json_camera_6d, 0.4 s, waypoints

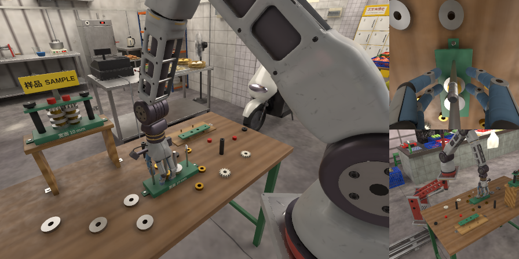R -118 159 680, 3 87 49, -64 -36 68, 45, tips 18 -31 146, 18 30 147, -18 31 147, -18 -31 147. Base. Camera 516, -2 -87 -49
{"arm": {"position": [-0.118, 0.159, 0.680], "rotation": [-0.770, 0.334, -0.544, -0.638, -0.362, 0.680], "gripper": 0.045, "thumb": [0.018, -0.031, 0.146], "index": [0.018, 0.030, 0.147], "middle": [-0.018, 0.031, 0.147], "ring": [-0.018, -0.031, 0.147]}, "base": [0.000, 0.000, 0.000]}

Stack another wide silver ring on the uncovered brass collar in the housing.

{"arm": {"position": [-0.118, 0.136, 0.668], "rotation": [-0.770, 0.334, -0.544, -0.637, -0.363, 0.680], "gripper": 0.046, "thumb": [0.018, -0.031, 0.146], "index": [0.018, 0.031, 0.147], "middle": [-0.018, 0.031, 0.147], "ring": [-0.018, -0.031, 0.147]}, "base": [0.000, 0.000, 0.000]}
